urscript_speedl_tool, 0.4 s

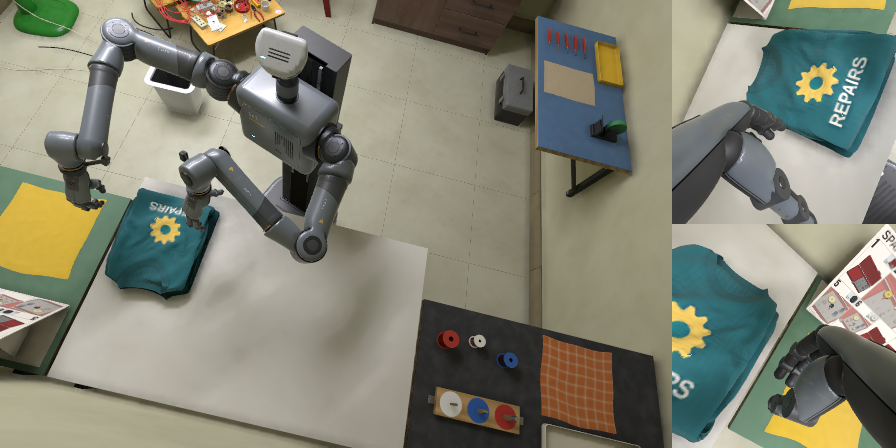R -595 1124 520, 6 95 31, -23 32 -92, 20, tips 17 29 124, 25 65 125, 6 65 125, -14 66 121. L -260 1095 490, 32 90 31, 61 -44 66, 96, tips 17 13 122, 29 -106 123, 6 -107 124, -18 -107 121. Base. Camera 1324, 12 92 38, 99 -13 0

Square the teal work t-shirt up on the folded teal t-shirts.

speedl(in_tool([0.019, 0.063, 0.026, -0.11, 0.20, 0.57]), a=5) # right
rq_move(201) # right
set_thumb([0.000, 0.000, 0.000]) # right
set_index([0.000, 0.000, 0.000]) # right
set_middle([0.000, 0.000, 0.000]) # right
set_ring([0.000, 0.000, 0.000]) # right
speedl(in_tool([0.000, 0.000, 0.000, 0.00, 0.00, 0.00]), a=5) # left
rq_move(0) # left
set_thumb([0.000, 0.000, 0.000]) # left
set_index([0.000, 0.000, 0.000]) # left
set_middle([0.000, 0.000, 0.000]) # left
set_ring([0.000, 0.000, 0.000]) # left
set_base([0.000, 0.000, 0.000])
